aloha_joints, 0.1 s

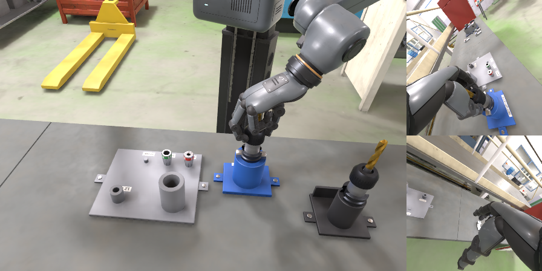R joints 61 72 -21 99 -108 95 -148, 561 -231 343, 0 0 -100, 100 0 0, 96, tips 17 -13 122, 29 106 124, 6 107 125, -18 107 121. L joints 97 93 -103 110 121 -41 -28, 571 288 152, 0 0 -100, -64 77 0, 35, tips 17 -21 123, 26 -72 125, 6 -72 124, -13 -42 57. Torso joints 673. Base. Camera 1011 412 519, -66 -37 -65, -50 87 2
[1.701, 1.615, -1.789, 1.918, 2.113, -0.709, -0.483, 0.36, 0.017, -0.021, 0.123, 0.026, -0.072, 0.125, 0.006, -0.072, 0.124, -0.013, -0.042, 0.057, 1.068, 1.258, -0.365, 1.737, -1.887, 1.666, -2.576, 1.00, 0.017, -0.013, 0.122, 0.029, 0.106, 0.124, 0.006, 0.107, 0.125, -0.018, 0.107, 0.121, 0.673, 0.000, 0.000, 0.000]

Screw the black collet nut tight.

[1.552, 1.499, -1.582, 1.684, 2.380, -1.014, -1.037, 0.21, 0.019, -0.040, 0.119, 0.025, -0.062, 0.123, 0.006, -0.063, 0.121, -0.013, -0.041, 0.057, 1.067, 1.259, -0.364, 1.736, -1.885, 1.667, -2.577, 1.00, 0.017, -0.013, 0.122, 0.029, 0.106, 0.124, 0.006, 0.107, 0.125, -0.018, 0.107, 0.121, 0.672, 0.000, 0.000, 0.000]
